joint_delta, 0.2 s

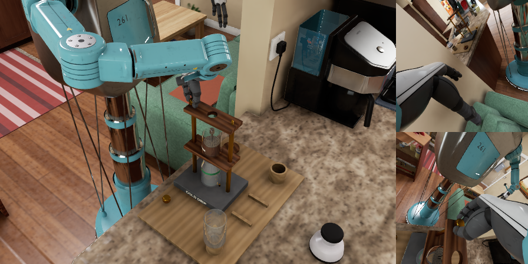R joints 86 39 -92 83 124 -87 -94, 406 -171 328, 0 -1 -100, -73 69 0, 18, tips 15 31 124, 21 64 125, 4 64 125. L joints 75 115 -107 105 134 -48 -90, 200 510 243, 0 0 -100, -64 77 0, 96, tips 15 12 123, 21 -106 124, 4 -106 125. Torso joints 580. Base. Camera 772 -912 938, -32 68 -66, 91 42 -1

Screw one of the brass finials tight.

R492594498613468676735485t501508498i499494498m500496498 L501496493496502504496500 T503 B500500500
